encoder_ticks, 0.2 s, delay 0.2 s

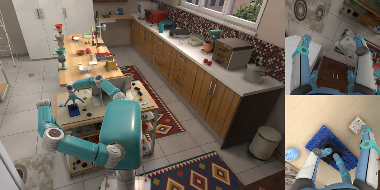R joints 79 73 -89 61 -75 74 67, 537 -540 54, 1 -1 -100, -42 91 -1, 8, tips 0 -10 123, 86 0 116, 0 11 123, -86 0 116. L joints 117 32 -83 74 -65 92 -24, 483 33 268, 0 1 -100, 0 -100 -1, 126, tips 0 73 123, 73 0 123, 0 -73 123, -73 0 123. Torso joints 341. Base. Camera -86 952 1202, -2 -83 -56, -100 0 4
2945,2880,1035,2744,1200,2889,2814,8,0,-10,123,86,0,116,0,11,123,-86,0,116,3375,2414,1101,2892,1312,3099,1774,126,0,73,123,73,0,123,0,-73,123,-73,0,123,341,0,0,2048

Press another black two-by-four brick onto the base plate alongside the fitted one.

2941,2871,1036,2731,1203,2891,2809,0,0,-6,121,85,0,116,0,6,120,-85,0,116,3375,2414,1101,2891,1312,3099,1774,126,0,73,123,73,0,123,0,-73,123,-73,0,123,341,0,0,2048
